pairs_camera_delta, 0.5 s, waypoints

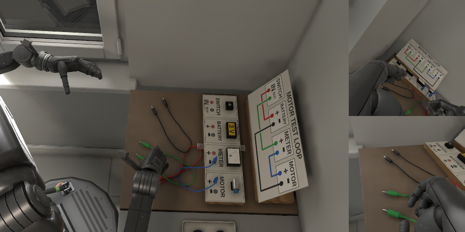R -101 148 1236, -40 19 90, 63 -65 42, 13, tips 17 27 107, 17 66 108, 7 44 74, -10 40 66, -22 39 59. L -300 -111 1218, 58 78 -24, -81 52 -28, 96, tips 15 12 123, 21 -106 124, 4 -106 125, -13 -107 122, -28 -104 102. Base. Camera 1202, 6 -50 -86

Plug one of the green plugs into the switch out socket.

R: position x=-7 y=+4 z=+5 rotation rx=+3.8 ry=-4.2 rz=+2.7 grip=+1 thumb thumb_x=+0 thumb_y=+0 thumb_z=+0 index index_x=+0 index_y=+0 index_z=+0 middle middle_x=+0 middle_y=+0 middle_z=-1 ring ring_x=+0 ring_y=+0 ring_z=+0 little little_x=+0 little_y=+0 little_z=+0 | L: position x=+0 y=+0 z=+0 rotation rx=-0.1 ry=+0.0 rz=+0.0
